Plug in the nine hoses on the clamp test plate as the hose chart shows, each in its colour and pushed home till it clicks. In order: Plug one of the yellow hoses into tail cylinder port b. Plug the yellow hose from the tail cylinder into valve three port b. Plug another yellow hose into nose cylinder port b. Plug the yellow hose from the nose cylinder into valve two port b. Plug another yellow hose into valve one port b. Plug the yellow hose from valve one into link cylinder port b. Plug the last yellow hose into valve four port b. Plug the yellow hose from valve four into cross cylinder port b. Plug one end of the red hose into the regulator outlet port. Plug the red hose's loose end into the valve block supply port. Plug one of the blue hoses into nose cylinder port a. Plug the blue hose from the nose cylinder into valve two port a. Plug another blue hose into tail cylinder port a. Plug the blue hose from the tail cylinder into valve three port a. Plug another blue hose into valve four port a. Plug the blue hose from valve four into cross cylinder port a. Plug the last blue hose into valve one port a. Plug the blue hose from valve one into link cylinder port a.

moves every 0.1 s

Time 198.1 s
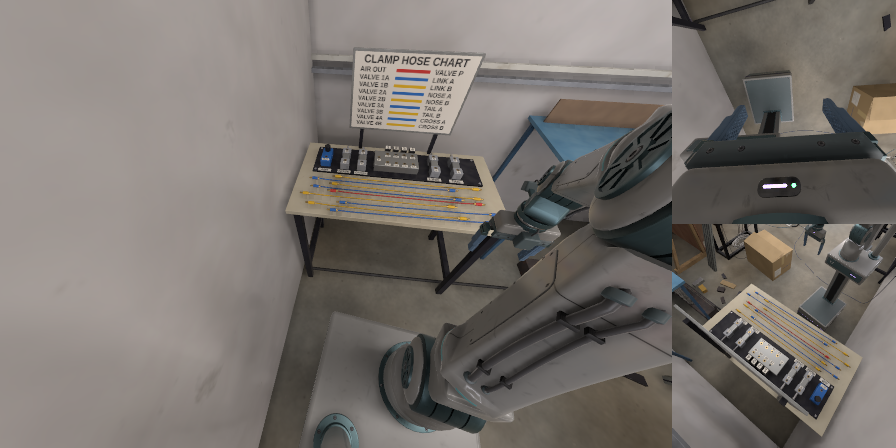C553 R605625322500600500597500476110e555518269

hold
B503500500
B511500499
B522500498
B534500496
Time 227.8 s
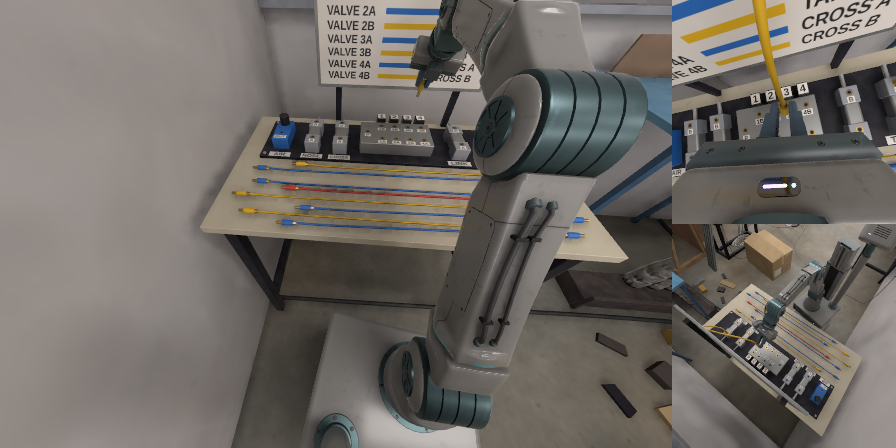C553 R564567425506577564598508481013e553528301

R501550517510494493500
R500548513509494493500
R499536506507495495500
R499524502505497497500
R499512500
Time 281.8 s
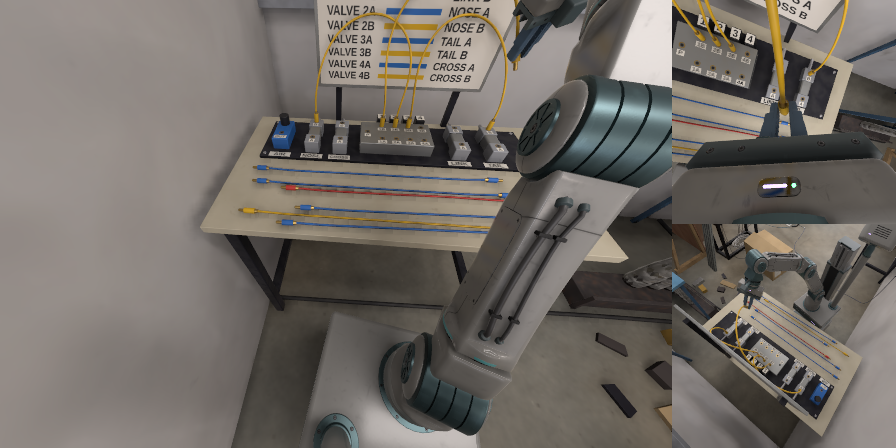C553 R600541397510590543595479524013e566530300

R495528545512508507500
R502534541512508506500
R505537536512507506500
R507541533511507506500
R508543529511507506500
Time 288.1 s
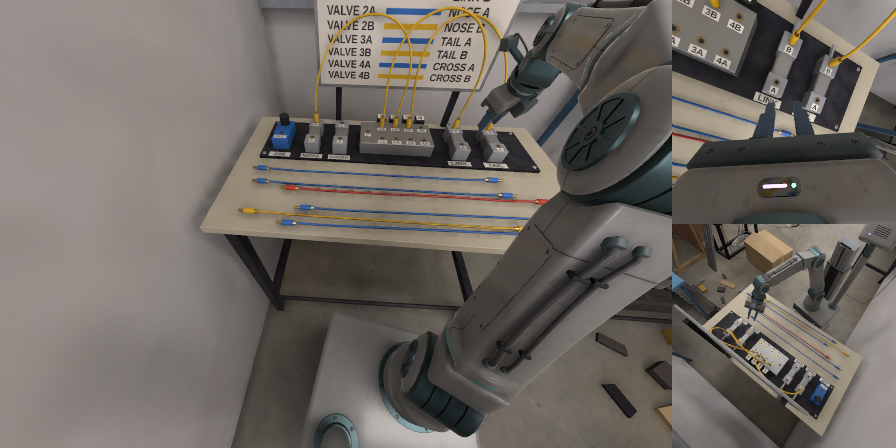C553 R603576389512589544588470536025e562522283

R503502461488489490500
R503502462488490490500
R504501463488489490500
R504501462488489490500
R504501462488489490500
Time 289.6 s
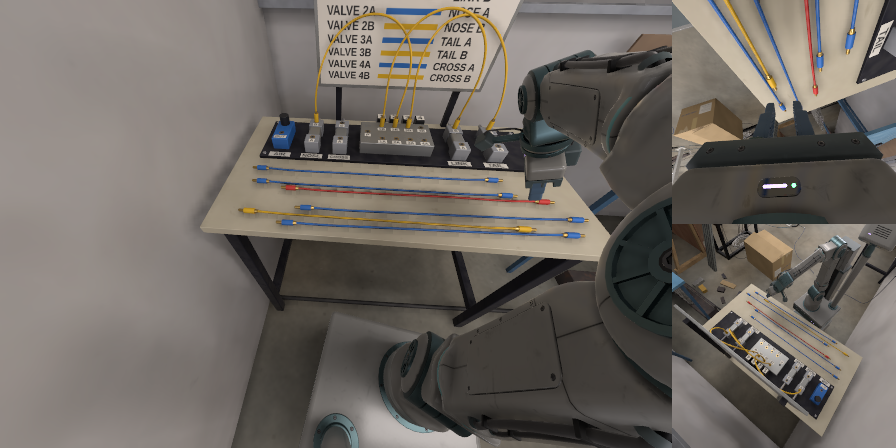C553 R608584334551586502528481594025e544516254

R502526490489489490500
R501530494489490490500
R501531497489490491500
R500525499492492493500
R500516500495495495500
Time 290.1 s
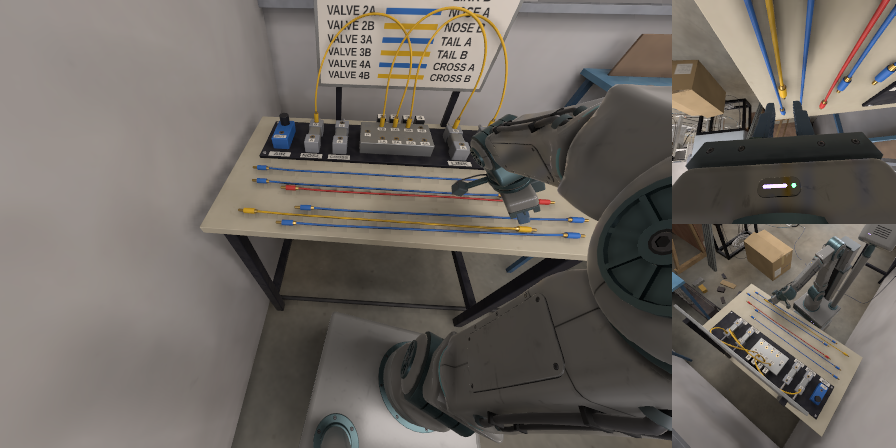C553 R609599331565576497508497600025e546516257

R500508500
R500504500499499499500
R500501500
R500501500
hold
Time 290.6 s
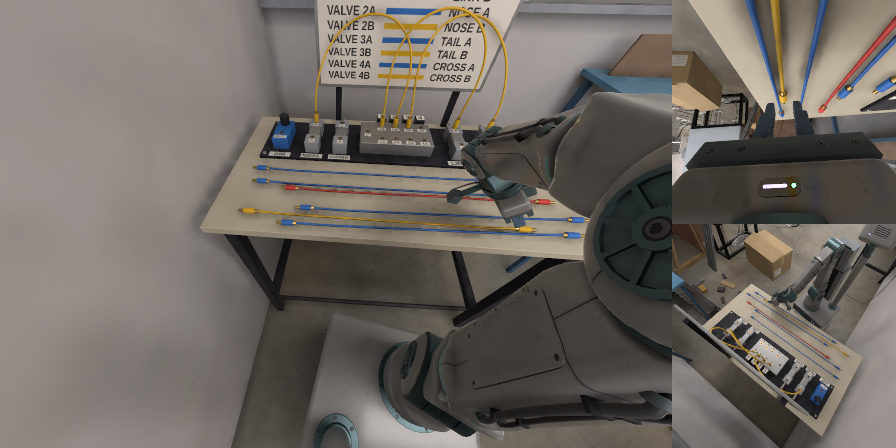C553 R609601331567574497506500600025e547516259

hold
hold
R510502500500500500497
R519505500
R523509499500501500500
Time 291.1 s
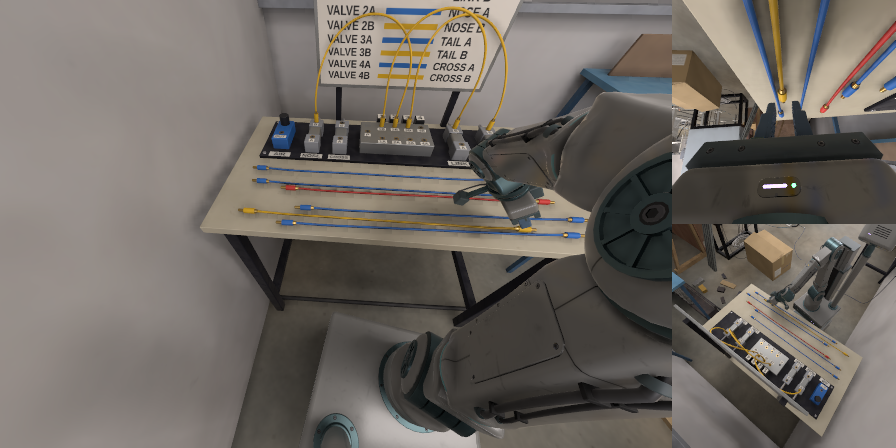C553 R614603331567574496506500600022e548517261

R520512499
R512515499
R504516500
R500510499500500500497
R500504499
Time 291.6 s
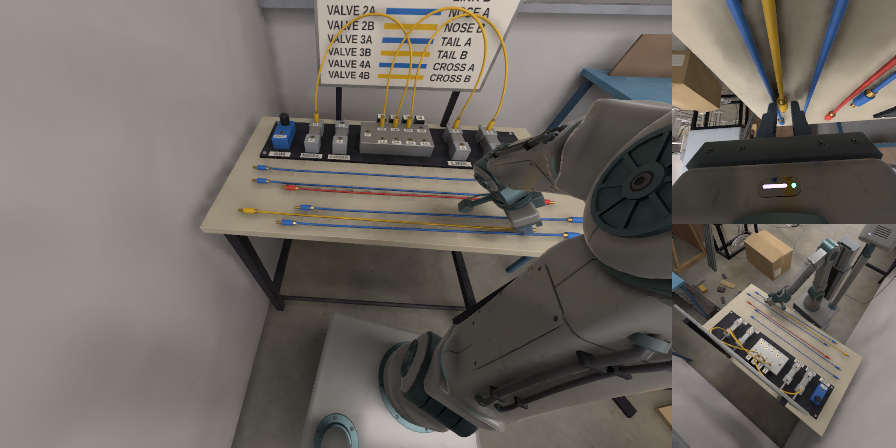C553 R619609330567574496507500600020e551517265

R500502500500500500493
R500502499
R500501500
R500497502
R500493504500500501500
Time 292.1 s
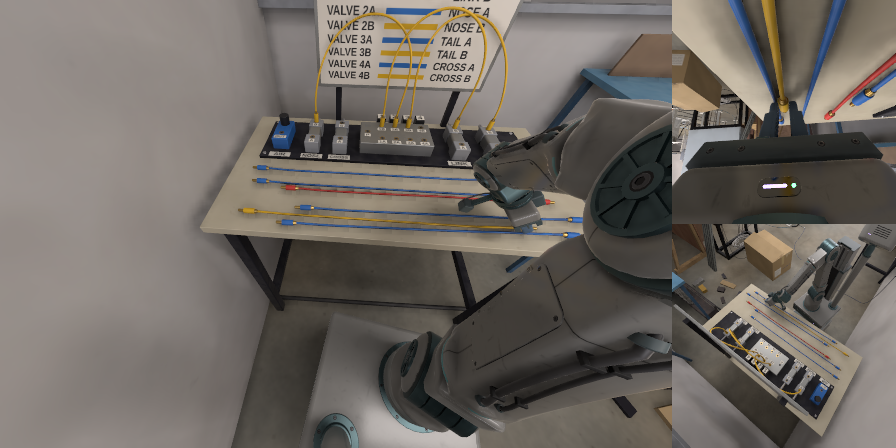C553 R618608331567574496507500600014e551517265

R500498506
R500505506500500500503
R501508504
R500506501
R500506500
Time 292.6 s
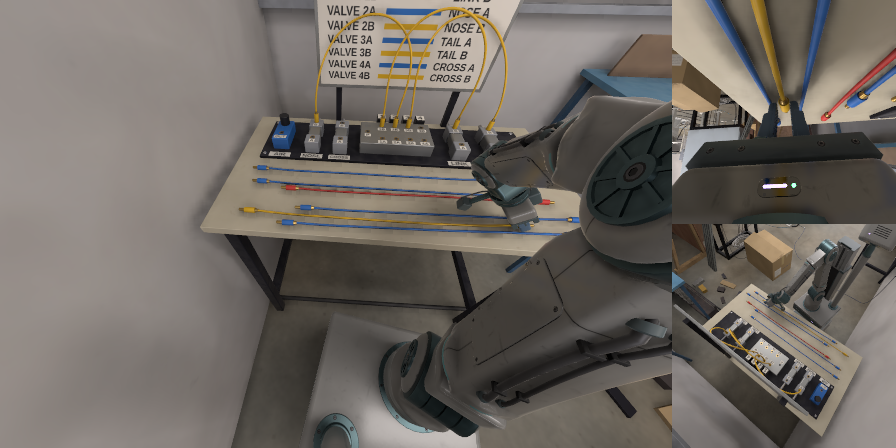C553 R619609333567574496507500600017e552517268

hold
R500506500
R500506500501500501483
hold
hold
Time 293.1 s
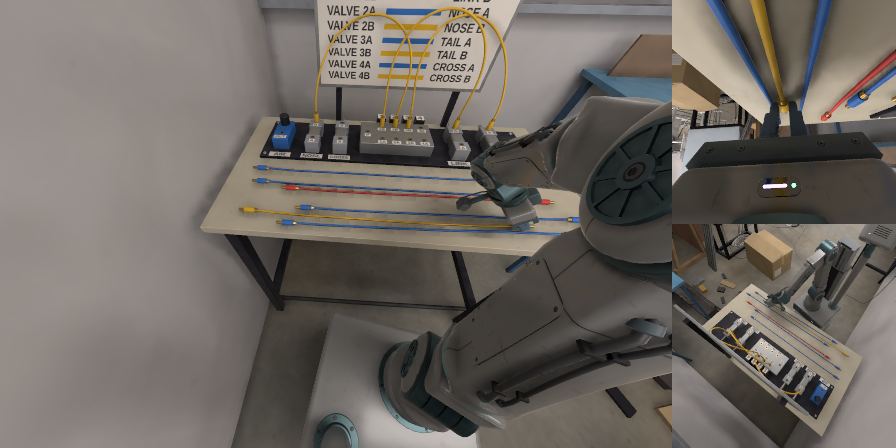C553 R619609333568573496507500600013e552517268

hold
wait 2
R500500501
R499495502
R497498504
R496503505500500500510
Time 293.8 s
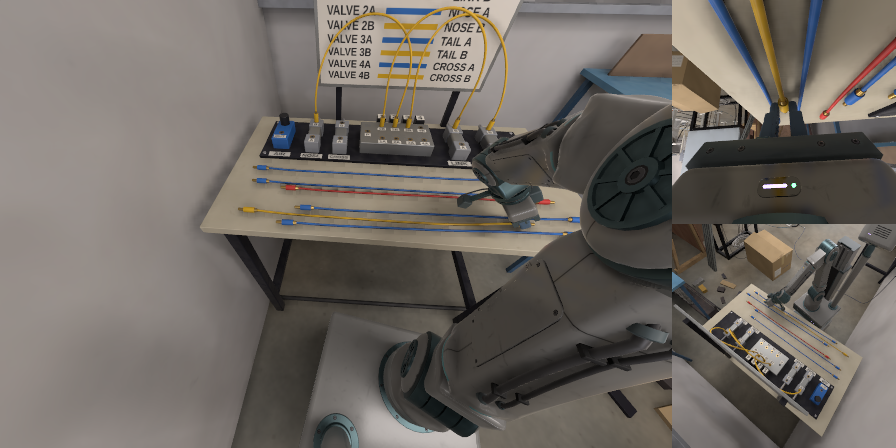C553 R618608333567574496507499600013e552517267

R497504504499500500509
hold
hold
R499500500
R496494500
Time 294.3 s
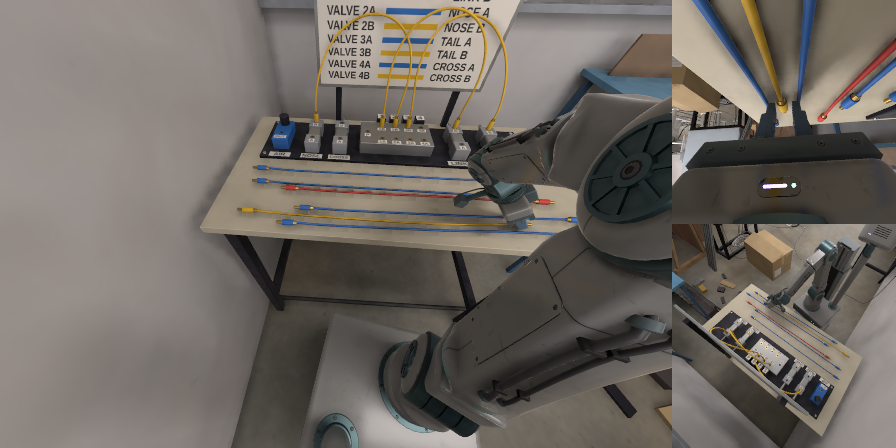C553 R617609334567574495507500600022e552517268

R491486500
R483483501
R478486501
R481490501
R487494501
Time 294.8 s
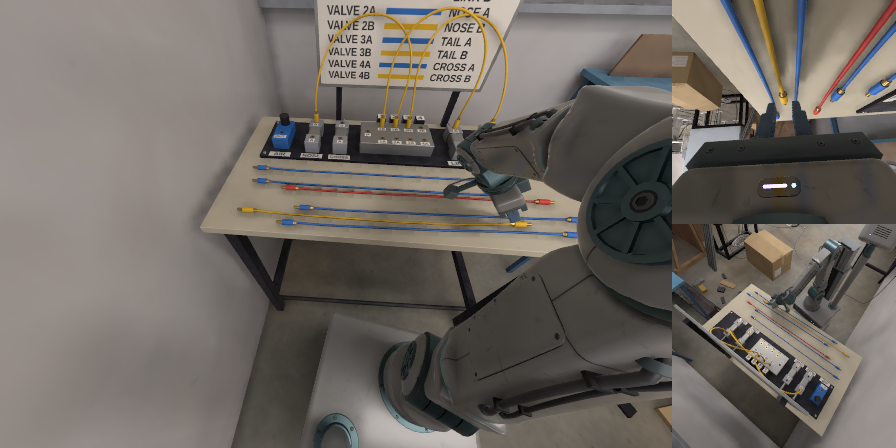C553 R608602335567574496507500600022e549517263

R494497500
R497499500
hold
hold
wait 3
R509502499500499500500
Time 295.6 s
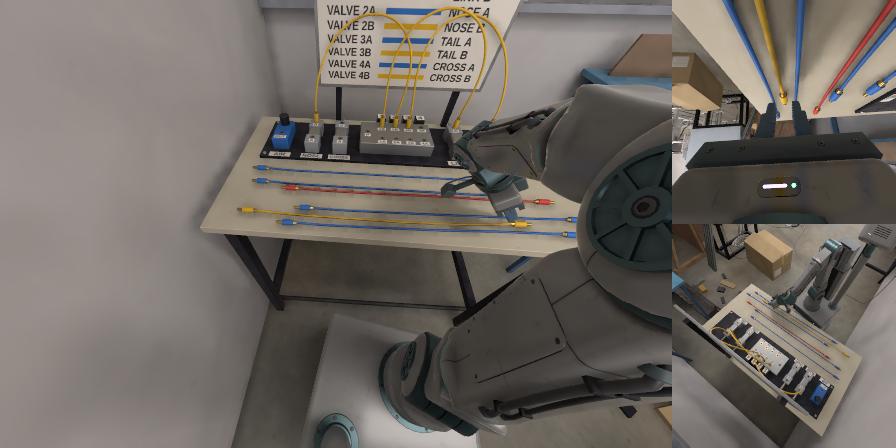C553 R607601335567574495507500600022e548517263

R519504499500497500496
R525508498500496500500
R524510498500497500500
R516514499501498500500
R506515500
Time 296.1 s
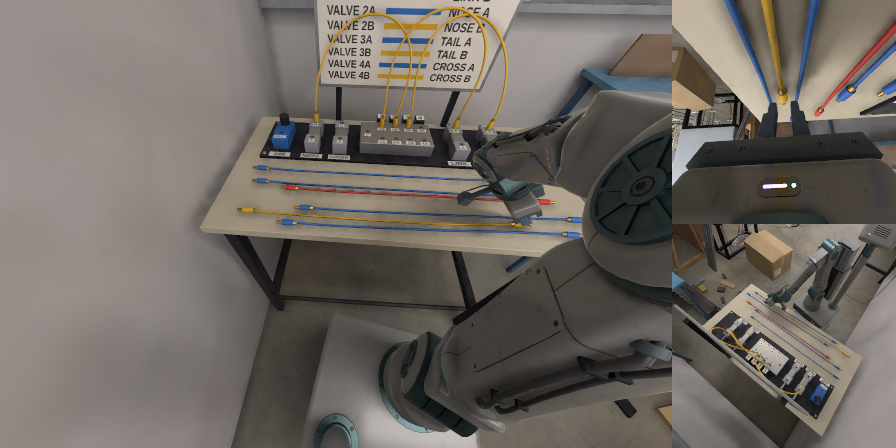C553 R617605334567574498502500600018e551517265

R501510500
R500504501
R500503500
R500505500
R500505500
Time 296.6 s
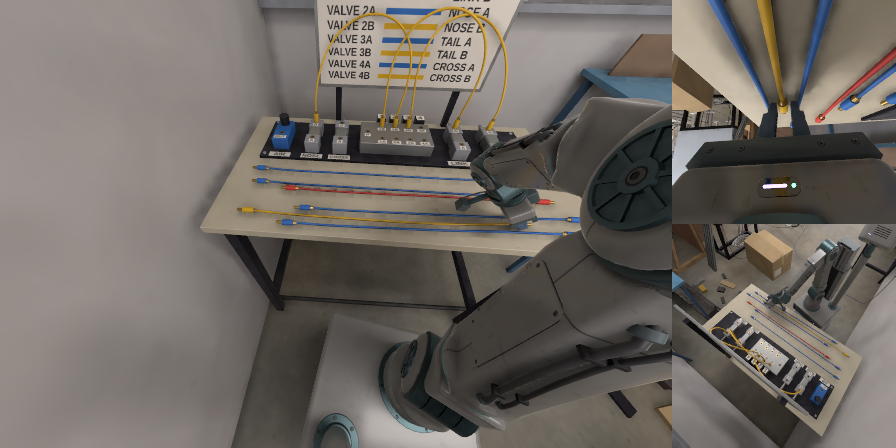C553 R618610334567574499502499600018e552517267

R500504500
hold
hold
R500502500500500500482
hold
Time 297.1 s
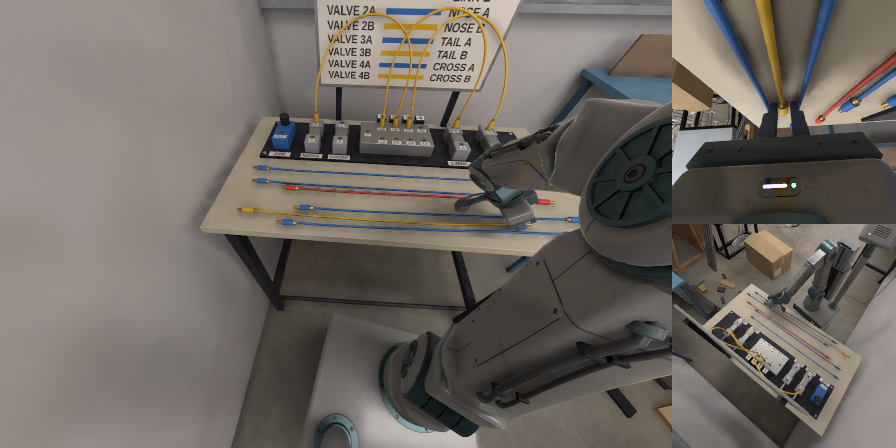C553 R618610334567574499501499600014e552517267

hold
hold
R500502501500500501500
hold
hold
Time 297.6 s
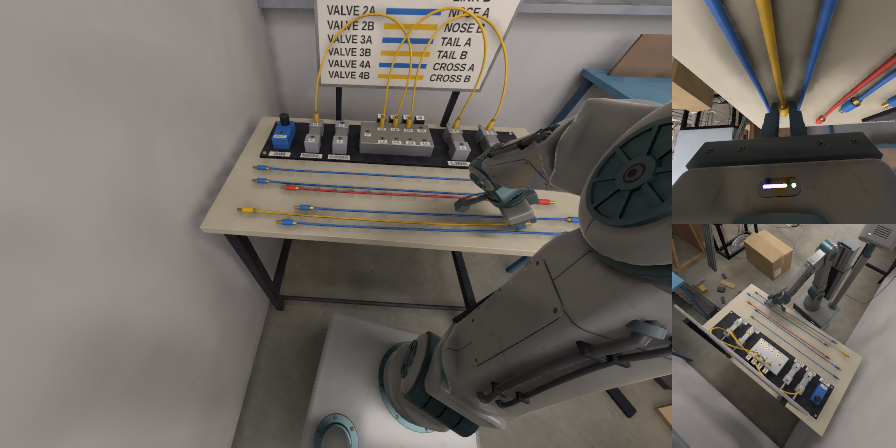C553 R618610334567574499502500600013e552517267

R499491501501501501500
R499480502503502503500
R497469505506506506500
R496465507509509508500
R495463509510510509500
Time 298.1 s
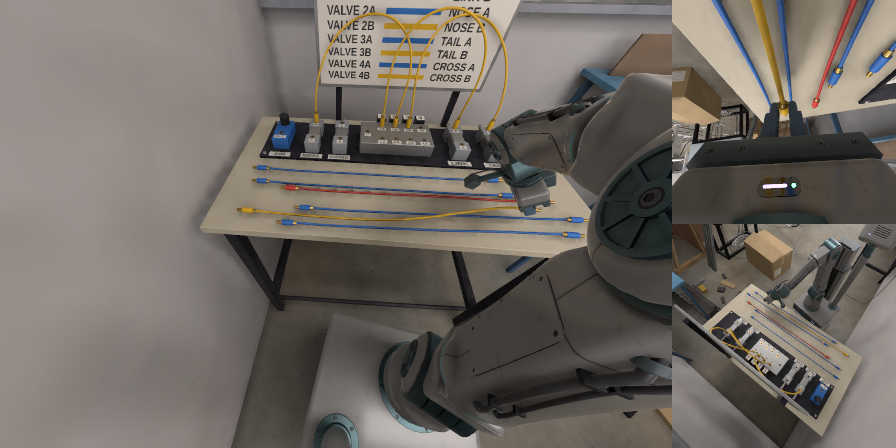C553 R616597337560580501512490599013e549517262

R495463510511511510500
R494466512511511510500
R493470514511511510500
R491475518511511510500
R490480522511510510500
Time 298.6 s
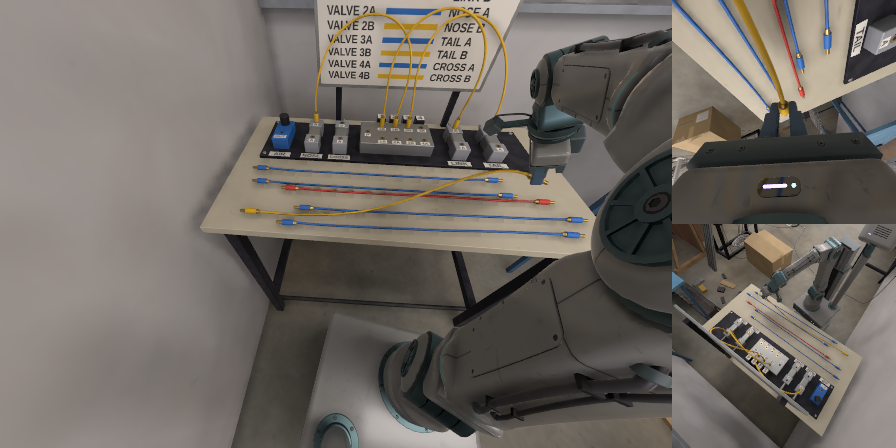C553 R612580345545589508535474590013e549517261

R487485527511510510500
R485489530511511510500
R484494533511511510500
R482497535511510510500
R481499537511510510500
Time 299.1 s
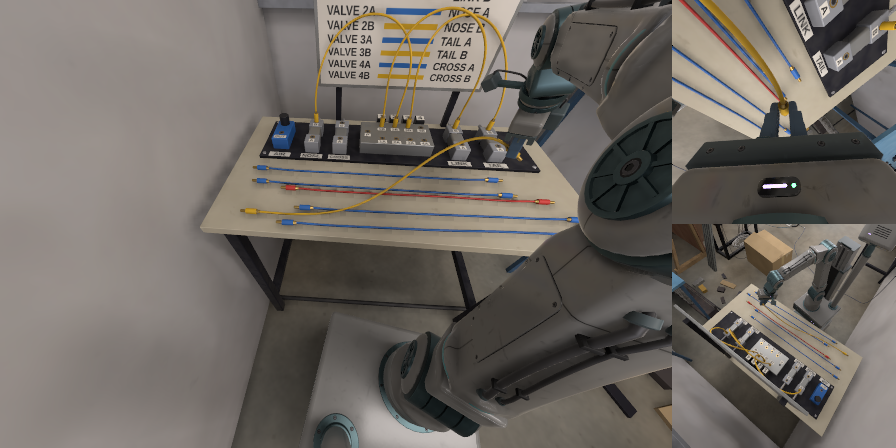C553 R605576360532593518555467576013e553518269

R481500537511511510500
R482500537511511510500
R482500537511510510500
R482500536512510510500
R482500536512511511500
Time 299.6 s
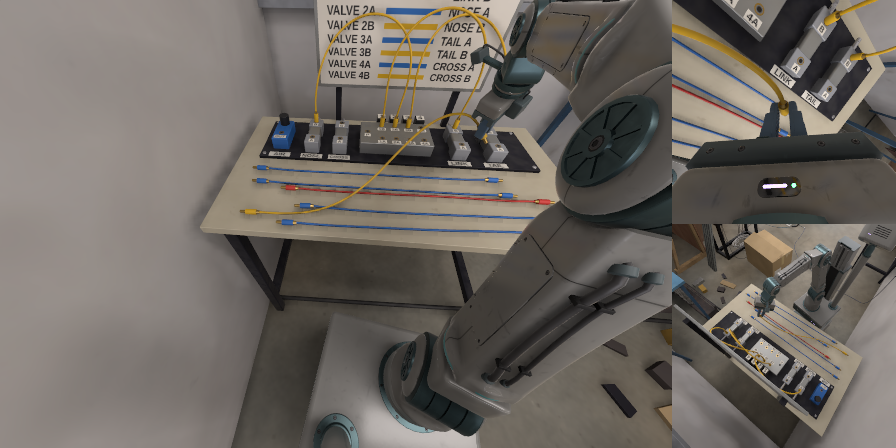C553 R595576380520593532575465556013e556520278

R481500537511511511500
R482500537511511510500
R482499537511511509500
R481499537512510510500
R482500537512510510500
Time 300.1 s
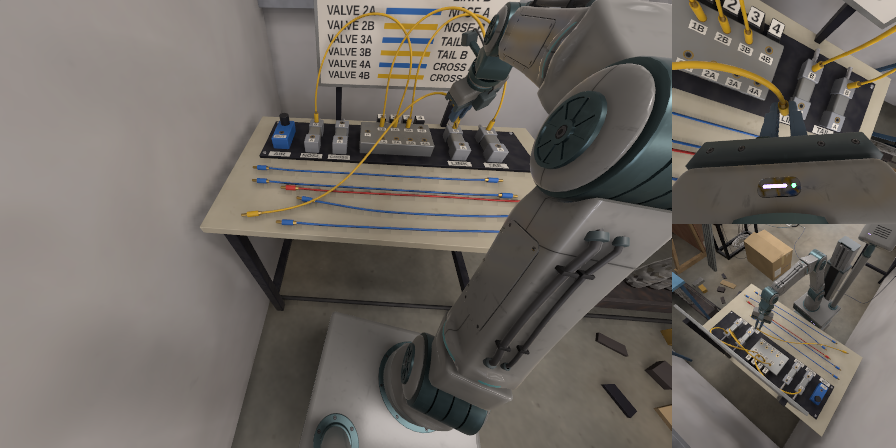C553 R584576402510587549591473530013e558523287

R482499536512511510500
R481501539511511510500
R482503540511511510500
R486507536511511510500
R491511529512510510500
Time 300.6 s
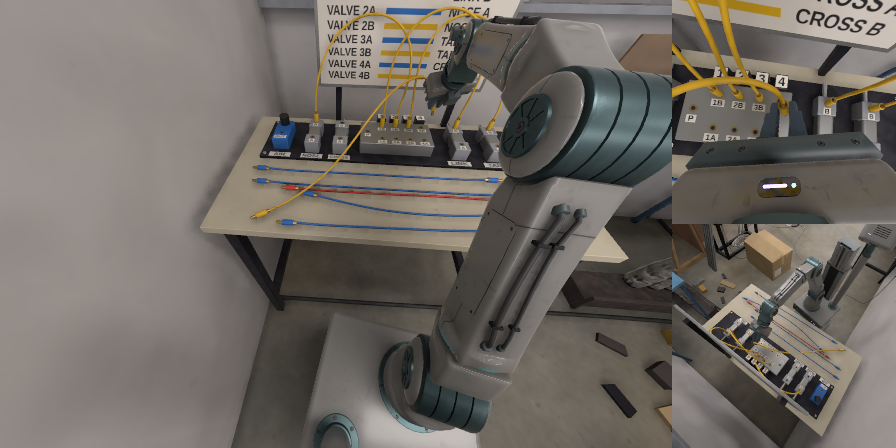C553 R575578422506576564599487506013e558527297

R496519523511510509500
R500524518510510509500
R501521510508507507500
R502513503505504504500
R501506500502502502500
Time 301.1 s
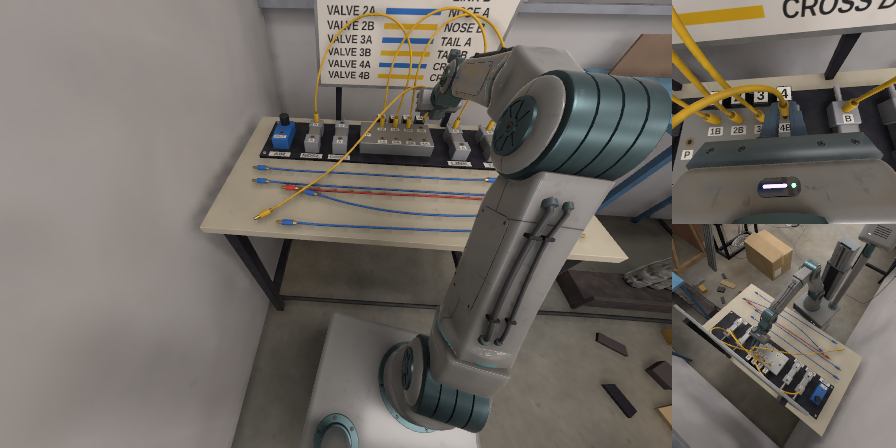C553 R575587429507567574600499492013e558529301

R500503500
R500502500500501500500
hold
hold
hold
hold
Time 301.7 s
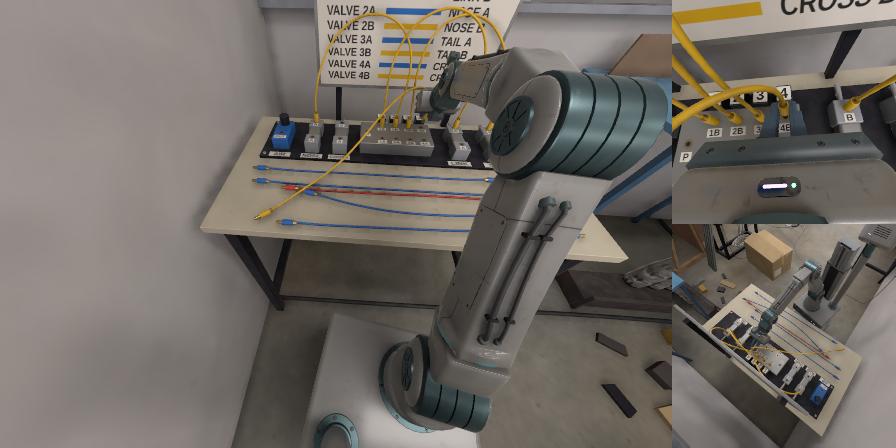C553 R575588429507567574600499491013e558529301

hold
R500505499
R499510499
R500511500
R500508500
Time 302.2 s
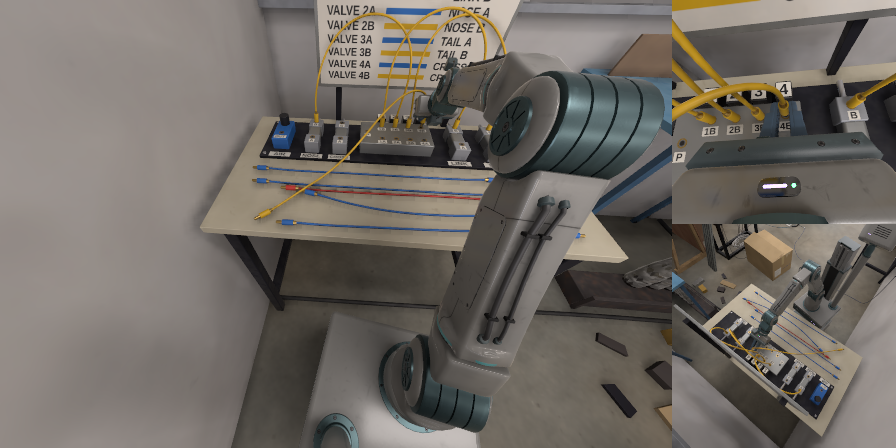C553 R575592429507567574600499491013e558529302

R500508500
R500507500
hold
R500503499
hold
hold
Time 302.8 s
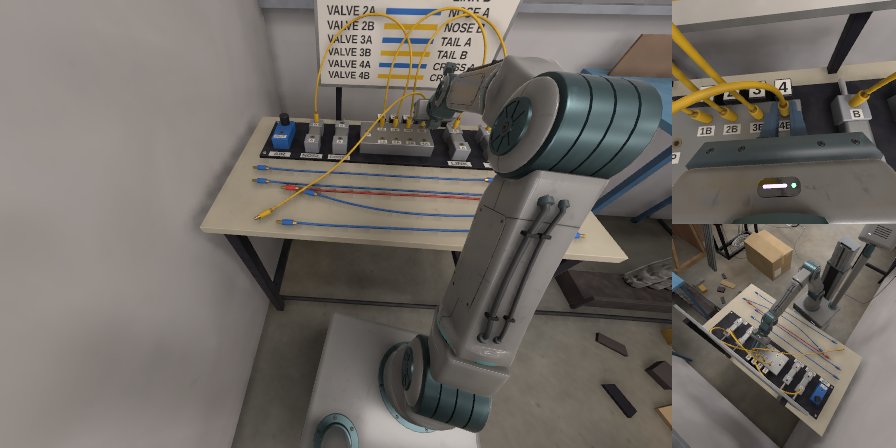C553 R575594429507566575600499491013e558530302

R500508500
R500513501
R500516502
R500517502
R500519502
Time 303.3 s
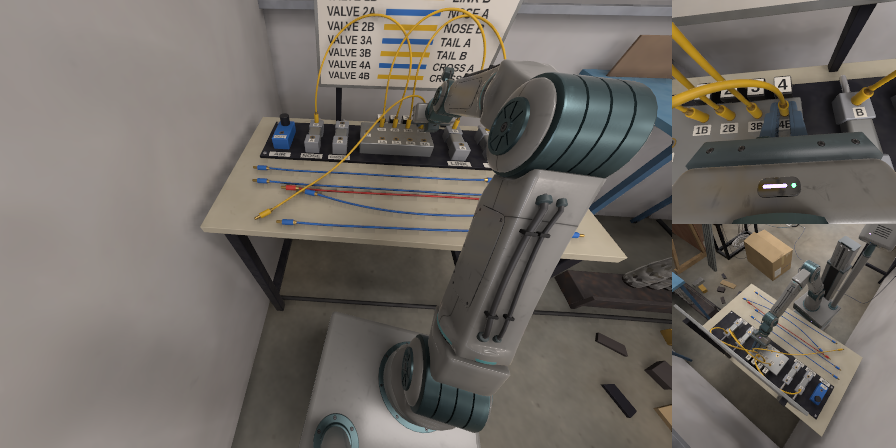C553 R575597430508565575600499491013e559530303

R500519502498500501500
R500517502
hold
hold
R500511502
R500506501
